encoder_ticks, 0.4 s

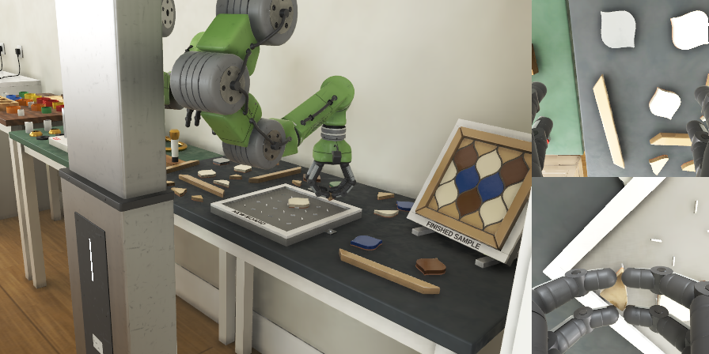R joints -9 -46 79 76 127 138 -3, 380 -147 54, 1 0 -100, -76 65 0, 3, tips 18 -10 131, 18 9 130, -18 10 131, -18 -10 131. L joints 34 -21 86 51 112 157 168, 411 417 136, 0 0 -100, 0 -100 0, 126, tips 18 74 147, 18 -74 147, -18 -74 147, -18 74 147. Torso joints 746. Base. Camera -559 -920 463, 65 70 -29, 74 -68 3
1942,1523,2945,2909,3498,3621,2016,3,18,-10,131,18,9,130,-18,10,131,-18,-10,131,2431,1809,3024,2633,3320,3839,3961,126,18,74,147,18,-74,147,-18,-74,147,-18,74,147,746,0,0,2048

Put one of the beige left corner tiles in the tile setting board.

1952,1524,2936,2917,3499,3619,2035,0,18,-6,128,18,3,127,-18,2,126,-18,-1,126,2431,1809,3024,2633,3320,3838,3961,126,18,74,147,18,-74,147,-18,-74,147,-18,74,147,746,0,0,2048
